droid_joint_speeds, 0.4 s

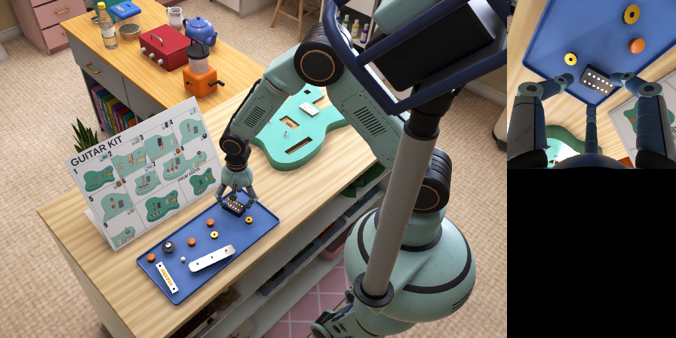R joints -26 37 113 -4 27 18, 408 207 68, 0 0 -100, 98 21 0, 62, tips 0 -39 147, 34 20 147, -34 19 147. Torso joints 321. Base. Camera -225 743 1105, 49 -46 -74, -68 -73 1

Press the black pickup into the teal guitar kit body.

[0.00, 0.01, 0.00, 0.00, -0.01, 0.00, 0.57, 0.000, 0.000, 0.000, 0.000, 0.000, 0.000, 0.000, 0.000, 0.000, 0.000, 0.000, 0.000, 0.000]
